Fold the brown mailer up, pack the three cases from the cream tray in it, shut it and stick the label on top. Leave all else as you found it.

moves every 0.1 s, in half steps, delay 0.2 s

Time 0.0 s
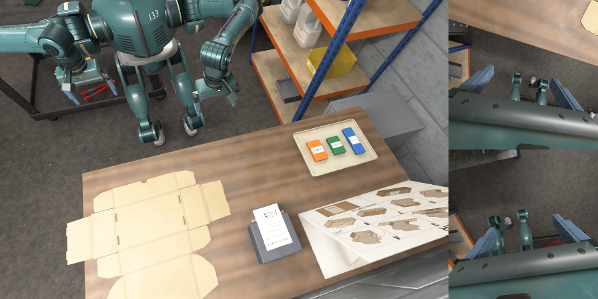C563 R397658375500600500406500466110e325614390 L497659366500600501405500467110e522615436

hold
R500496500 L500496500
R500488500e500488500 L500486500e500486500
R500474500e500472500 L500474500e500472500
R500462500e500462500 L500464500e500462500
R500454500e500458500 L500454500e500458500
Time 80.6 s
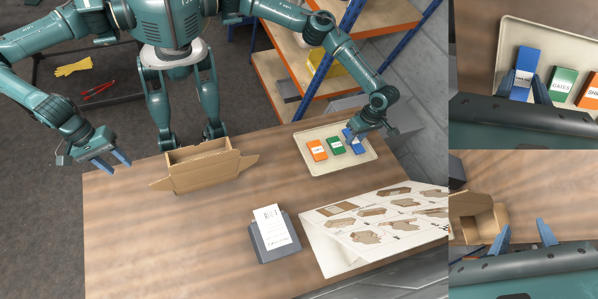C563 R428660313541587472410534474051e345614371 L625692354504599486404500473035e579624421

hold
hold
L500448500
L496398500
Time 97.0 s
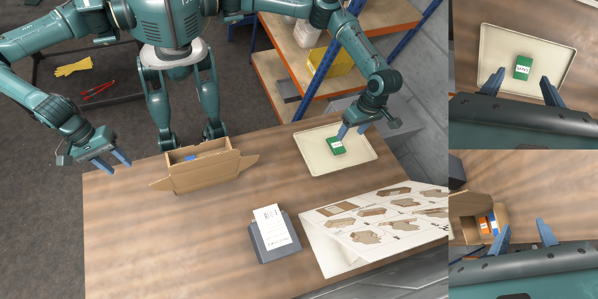C563 R428660313541587472410534474051e345614371 L608670347504599486404500471069e581612426

hold
hold
hold
L497546504500504500500
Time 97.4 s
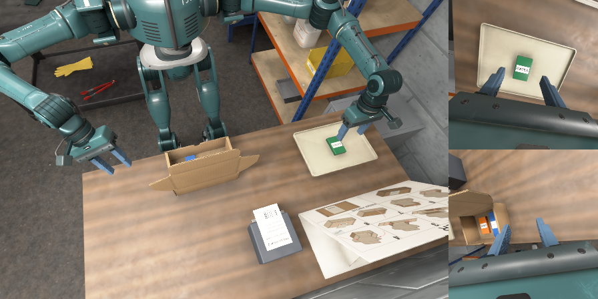C563 R428660313541587472410534474051e345614371 L608670347504599486404500471069e581612425

L492588506500506500500
L496594506
L499570503e500520496
L498550501
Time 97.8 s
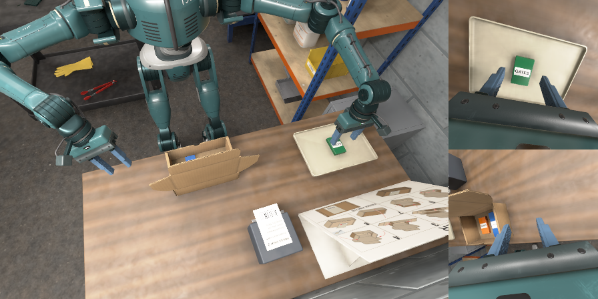C563 R428660313541587472410534474051e345614371 L607684348504599486404500473069e582618426

L498534501
L500520500
hold
hold
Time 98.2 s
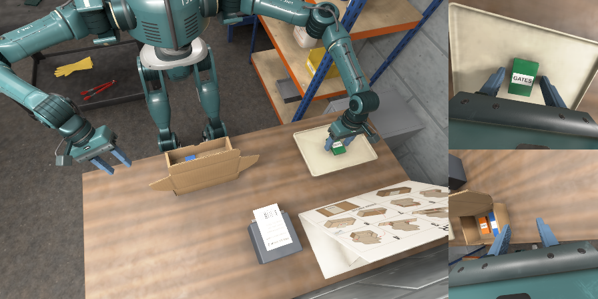C563 R428660313541587472410534474051e345614371 L607692348504599486404500473069e581620425

L500500500500500500466
hold
hold
hold
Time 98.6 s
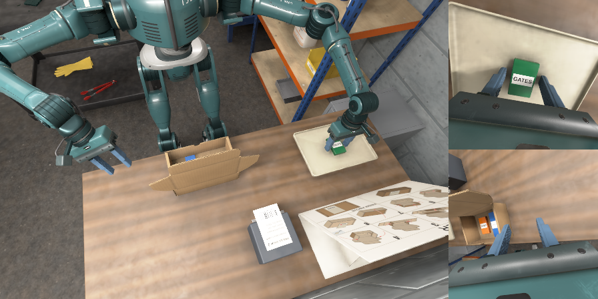C563 R428660313541587472410534474051e345614371 L607692348504599486404500473055e581620425

hold
hold
hold
hold
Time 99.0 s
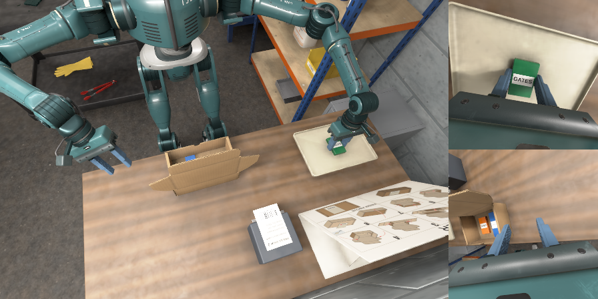C563 R428660313541587472410534474051e345614371 L607692348504599486404500473044e581620425

L500448500
L496396500
L472380498
L445400496e503458512
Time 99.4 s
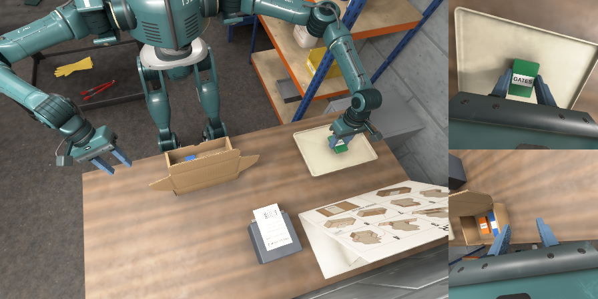C563 R428660313541587472410534474051e345614371 L607685348504599486404500473044e582619426

L413440491e501466506
L388476489e499480503
L377494488e496488491
L377498488
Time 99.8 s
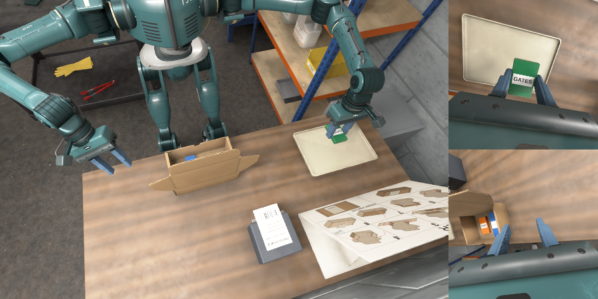C563 R428660313541587472410534474051e345614371 L593667347504599486404500473044e582610429

L374500488
L371500487
L376500487e476488456
L376500487500498500500e471486450
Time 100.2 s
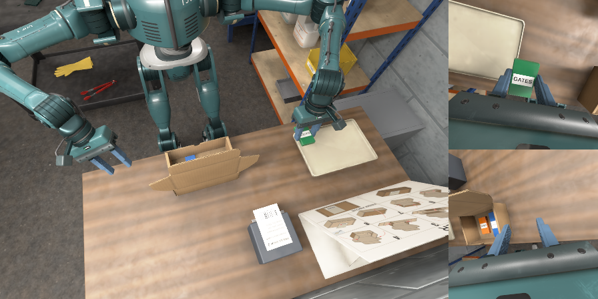C563 R428660313541587472410534474051e345614371 L562667344504599486404500473044e580608423

L377498488e464486444
L375500489e458490440
L377500484e453494439
L376500478e440492431
